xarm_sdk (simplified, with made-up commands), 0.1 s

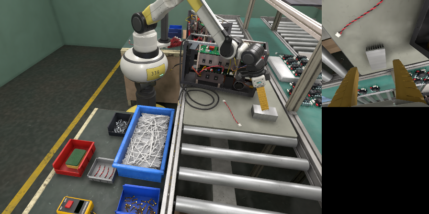R 782 202 259, 34 29 -89, -64 77 0, 99. Camera 1092 -633 824, -63 45 -63, 58 81 0
arm.set_servo_cartesian([781.6, 202.2, 259.2, -180.0, 26.6, -140.0])
arm.set_gripper_position(761)

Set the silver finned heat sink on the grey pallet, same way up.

arm.set_servo_cartesian([769.7, 172.9, 296.2, -180.1, 34.4, -140.0])
arm.set_gripper_position(850)
